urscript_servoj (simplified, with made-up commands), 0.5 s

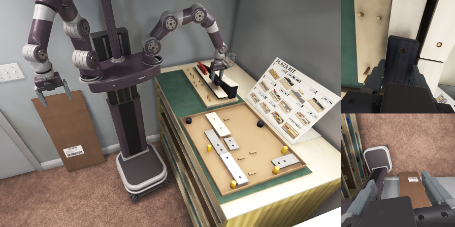R joints 44 -3 8 128 0 46 -44, 248 -369 351, 0 0 -100, 0 -100 0, 94. L joints 73 41 27 81 1 31 95, 187 603 130, 0 -1 -100, 20 98 -1, 52. Torso joints 944. Base. Camera 1155 -253 919, -67 34 -66, 47 88 -2
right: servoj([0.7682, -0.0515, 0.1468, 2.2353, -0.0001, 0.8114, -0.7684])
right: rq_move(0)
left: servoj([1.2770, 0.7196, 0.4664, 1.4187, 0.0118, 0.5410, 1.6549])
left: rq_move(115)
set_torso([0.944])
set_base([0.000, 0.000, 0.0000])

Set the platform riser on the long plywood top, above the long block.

left: servoj([1.2727, 0.7386, 0.4718, 1.4091, 0.0123, 0.5260, 1.6588])
left: rq_move(142)
